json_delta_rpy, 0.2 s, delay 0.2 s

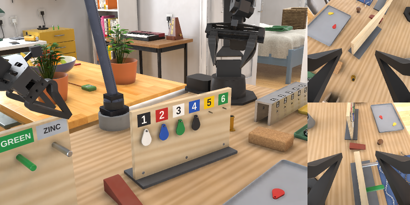R 333 -321 216, 8 64 -76, 100 -4 7, 66. L 303 157 215, 26 -60 -76, -88 -47 7, 66. Camera 847 -529 402, -74 60 -32, 64 77 -3

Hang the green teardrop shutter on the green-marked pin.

{"right": {"position": {"x": 0.4, "y": 13.8, "z": 9.6}, "rotation": {"roll": -1.8, "pitch": -10.4, "yaw": 13.8}}}
